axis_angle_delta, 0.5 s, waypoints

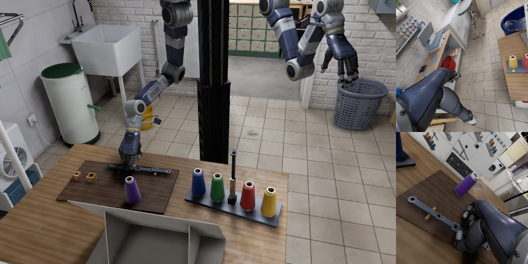R 317 -476 921, 1 -1 -100, 90 -43 1, 21, tips 17 22 106, 17 73 107, 7 43 74, -10 40 66, -21 39 59. L 514 233 1295, 0 0 -100, -100 0 0, 96, tips 15 12 123, 21 -106 124, 4 -106 125, -13 -107 122, -28 -104 102. Base. Camera 1337 -452 1756, -80 19 -57, 26 96 -4

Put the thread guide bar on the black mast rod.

right position: 0.1 0.1 -3.5; rotation: 0.41 -0.91 0.02 0.4; gripper: 2.1; thumb: 0.0 -0.1 0.1; index: 0.0 0.0 0.0; middle: 0.0 0.0 0.0; ring: 0.0 0.0 0.0; little: 0.0 0.0 0.0
left position: 0.0 0.0 0.0
base: 0.0 0.0 0.0
